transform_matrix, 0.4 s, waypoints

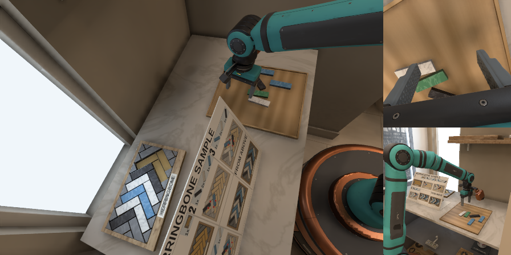R 620 -266 75, 0 1 -100, 93 -37 0, 83. Base. Camera 623 198 649, 22 -43 -88, -97 -21 -14
matrix: 0.372 0.928 0.001 0.620 0.928 -0.372 0.008 -0.266 0.008 -0.002 -1.000 0.075; gripper: 0.083
base: 0.000 0.000 0.000

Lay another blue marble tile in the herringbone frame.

matrix: 0.230 0.973 -0.002 0.499 0.973 -0.230 0.000 -0.338 0.000 -0.002 -1.000 0.072; gripper: 0.089
